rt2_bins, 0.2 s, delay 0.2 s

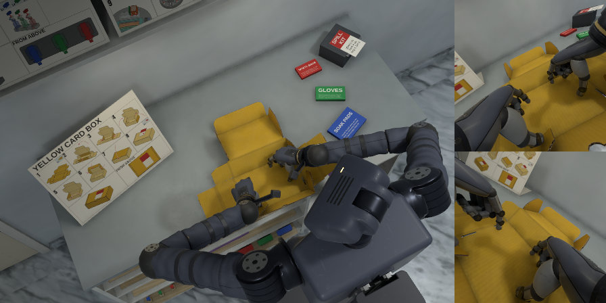R 443 -37 867, -9 23 -97, 93 37 0, 48, tips 15 2 124, 15 88 126, 6 43 72, -10 40 65, -21 39 58. L 400 84 897, -2 -26 -96, -100 8 0, 46, tips 15 -6 125, 15 -89 125, 7 -44 75, -10 -40 66, -22 -39 60. Base. Camera -132 300 2530, 40 -11 -91, -45 -89 -9

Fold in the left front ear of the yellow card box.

0 128 128 128 128 128 128 180 128 124 128 128 133 128 128 128 127 128 128 126 128 128 128 147 151 141 128 128 128 131 128 129 128 128 128 128 128 128 128 128 128 128 128 128 128 128 128 128
